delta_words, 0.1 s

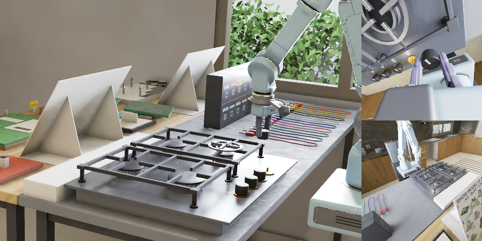R 256 437 1724, 0 100 1, 68 -1 74, 32. Base. Camera 585, 1 23 97, 100 -5 0

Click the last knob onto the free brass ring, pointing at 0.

R left 5 down 7 near 58 cw 9 close 32 B500500500
